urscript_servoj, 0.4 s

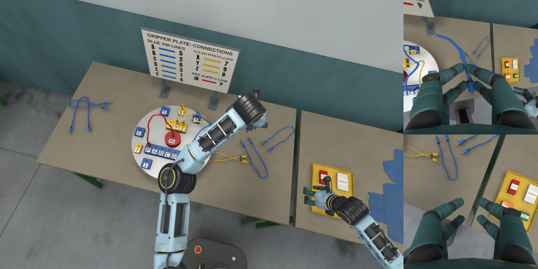R joints 56 70 -48 128 73 -83 121, 464 -240 1017, 39 13 -91, 36 -93 2, 23, tips 19 -19 131, 19 20 131, -19 20 131, -19 -20 131. L joints 95 16 -51 65 69 -100 132, 618 77 1226, 40 -27 -87, -7 -96 26, 1, tips 19 -1 128, 19 -18 131, -19 -12 130, -19 11 130. Torso joints 706. Base. Camera 184 225 1939, 42 3 -91, 22 -97 7
servoj([0.9799, 1.2278, -0.8436, 2.2309, 1.2777, -1.4558, 2.1052]) # right
rq_move(202) # right
set_thumb([0.019, -0.019, 0.131]) # right
set_index([0.019, 0.020, 0.131]) # right
set_middle([-0.019, 0.020, 0.131]) # right
set_ring([-0.019, -0.020, 0.131]) # right
servoj([1.6601, 0.2781, -0.8832, 1.1349, 1.2092, -1.7477, 2.3103]) # left
rq_move(253) # left
set_thumb([0.019, -0.001, 0.128]) # left
set_index([0.019, -0.018, 0.131]) # left
set_middle([-0.019, -0.012, 0.130]) # left
set_ring([-0.019, 0.011, 0.130]) # left
set_torso([0.706])
set_base([0.000, 0.000, 0.0000])

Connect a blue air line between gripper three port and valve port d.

set_thumb([0.019, -0.020, 0.131]) # right
servoj([1.6599, 0.2790, -0.8830, 1.1368, 1.2089, -1.7478, 2.3109]) # left
rq_move(255) # left
set_thumb([0.019, -0.018, 0.117]) # left
set_index([0.019, 0.015, 0.113]) # left
set_middle([-0.019, 0.020, 0.111]) # left
set_ring([-0.019, -0.019, 0.111]) # left
set_base([0.000, 0.000, -0.0002])
